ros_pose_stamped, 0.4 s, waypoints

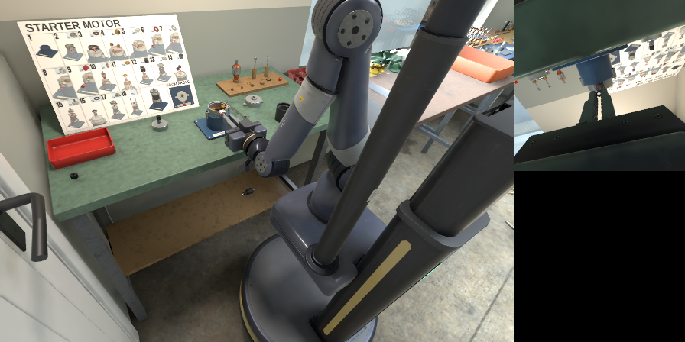R 374 209 920, 100 4 0, -4 100 0, 9. Base. Camera -227 519 1353, 59 -43 -69, -51 -85 9
pose: {position: {x: 0.3743, y: 0.2091, z: 0.9198}, orientation: {x: -0.015, y: 0.706, z: 0.016, w: 0.707}}
gripper: {position: 0.0092}
base: {forward: 0.0000, left: 0.0000, turn_left: 0.000}

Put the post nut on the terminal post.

pose: {position: {x: 0.3817, y: 0.2101, z: 0.9200}, orientation: {x: -0.015, y: 0.706, z: 0.016, w: 0.707}}
gripper: {position: 0.0068}
